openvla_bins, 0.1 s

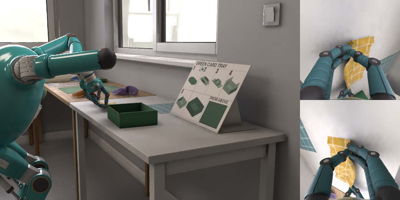R -239 24 1828, 42 85 32, -83 50 -25, 0, tips 0 -7 146, 12 5 147, -12 4 147. L -304 -3 2000, 44 84 32, 82 -52 24, 0, tips 0 5 144, 12 -6 146, -12 -6 145. Base. Camera 365, -1 -99 -17

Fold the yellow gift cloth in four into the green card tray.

127 129 128 129 128 127 1 128 128 128 128 128 128 128 128 128 127 129 128 128 128 127 0 128 128 128 128 128 128 128 128 128 128 128 128
